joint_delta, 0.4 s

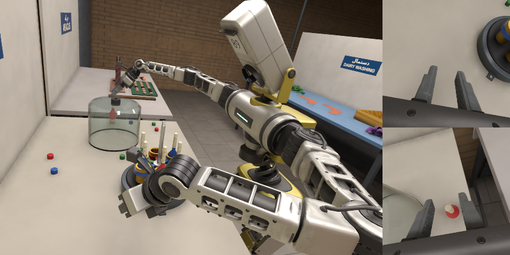R joints 100 76 -102 48 -65 56 -35, 516 -663 181, 64 0 -77, -1 -100 0, 40. L joints 96 68 -96 110 -72 51 -25, 474 202 171, 32 -56 -77, -87 -50 0, 30. Torso joints 333. Base. Camera 525 645 571, -32 -86 -39, -95 28 16

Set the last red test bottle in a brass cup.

R440502500507542449478500 B500500500
